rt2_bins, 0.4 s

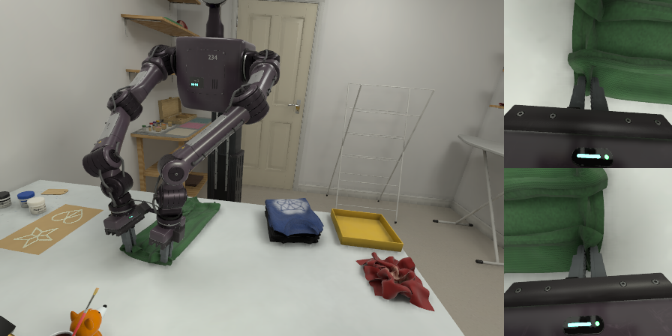R 547 -38 17, 0 12 -99, 100 1 0, 7. L 546 87 17, 1 -12 -99, -100 -1 -1, 8. Base. Camera 1086 488 548, -90 -26 -34, -30 95 7

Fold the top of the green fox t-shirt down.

0 127 128 128 128 128 128 238 127 128 129 128 128 128 238 128 128 128
